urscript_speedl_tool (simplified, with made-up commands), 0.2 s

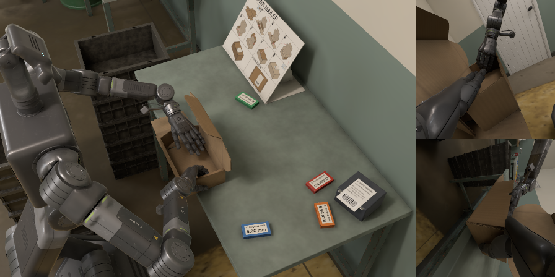R -55 1387 976, 67 72 20, -36 8 93, 6, tips 16 43 125, 21 65 124, 4 63 124, -12 64 121, -27 66 109. L -138 1410 1165, 11 91 -40, -54 39 74, 28, tips 56 -104 74, 27 -144 96, 4 -150 106, -17 -144 98, -40 -123 85. Base. Camera 1415, -2 76 65, 100 3 0

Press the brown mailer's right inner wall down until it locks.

right: speedl(in_tool([0.035, 0.006, 0.019, -0.03, -0.14, -0.02]), a=5)
right: rq_move(255)
right: set_thumb([-0.006, -0.002, 0.002])
right: set_index([0.000, 0.000, 0.000])
right: set_middle([0.000, 0.000, 0.000])
right: set_ring([0.000, 0.000, 0.000])
right: set_little([0.000, 0.000, 0.000])
left: speedl(in_tool([0.000, 0.000, 0.000, 0.00, 0.00, 0.00]), a=5)
left: rq_move(181)
left: set_thumb([0.000, 0.000, 0.000])
left: set_index([0.000, 0.000, 0.000])
left: set_middle([0.000, 0.000, 0.000])
left: set_ring([0.000, 0.000, 0.000])
left: set_little([0.000, 0.000, 0.000])
set_base([0.000, 0.000, 0.00])
